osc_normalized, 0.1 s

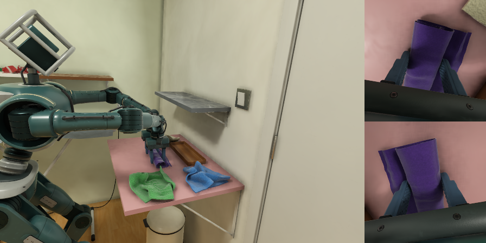R 536 -57 17, 4 -1 -100, -100 -1 -4, 51. L 541 64 18, 4 -1 -100, 100 0 4, 50. Base. Camera 230 -996 490, 40 88 -26, 91 -40 7

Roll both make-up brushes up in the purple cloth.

[-0.001, -0.002, 0.003, 0.000, 0.000, 0.000, 0.08, 0.000, 0.000, 0.000, 0.000, 0.000, 0.000, 0.07, 0.000, 0.000, 0.000]
